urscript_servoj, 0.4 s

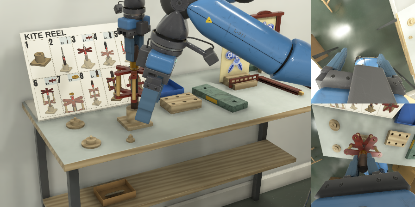R joints 15 37 57 0 -94 -153, 628 -362 233, 0 0 -100, -66 -75 0, 26. L joints -5 15 104 1 -104 -3, 560 171 299, 26 -4 -97, -14 -99 0, 94. Torso joints 832. Base. Camera 525 1033 675, 2 -92 -40, -100 -3 1
servoj([0.2597, 0.6457, 1.0026, -0.0019, -1.6457, -2.6769]) # right
rq_move(184) # right
servoj([-0.0831, 0.2586, 1.8143, 0.0201, -1.8094, -0.0516]) # left
rq_move(0) # left
set_torso([0.832])
set_base([0.000, 0.000, 0.0000])

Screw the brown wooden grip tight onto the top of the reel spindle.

servoj([0.2579, 0.6435, 0.9996, -0.0062, -1.6386, -2.3770]) # right
rq_move(200) # right
servoj([-0.0838, 0.2603, 1.8121, 0.0196, -1.8094, -0.0511]) # left
set_base([0.000, 0.000, 0.0002])
